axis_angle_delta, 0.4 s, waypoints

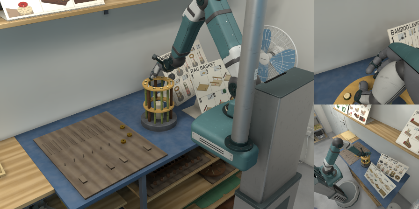R 648 -39 1086, 48 42 -77, 68 -73 2, 9, tips 17 30 107, 18 64 107, 7 44 71. Base. Camera -541 906 1764, 67 -56 -48, -65 -76 -2

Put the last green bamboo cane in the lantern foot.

position: 0.0 0.0 0.5; rotation: 0.76 0.62 0.20 0.2; gripper: 0.9; thumb: 0.0 0.0 0.0; index: 0.0 0.0 0.0; middle: -0.1 0.0 0.4
base: 0.1 0.0 0.0
